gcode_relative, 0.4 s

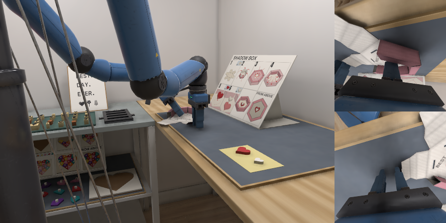R 493 -233 25, 0 0 -100, 75 67 0, 28. L 616 -98 28, 21 -54 -82, 93 36 0, 0. Base. Camera -394 -588 307, 85 47 -23, 48 -88 -4

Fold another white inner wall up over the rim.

T1 G91 G1 X13.9 Y12.8 Z12.2
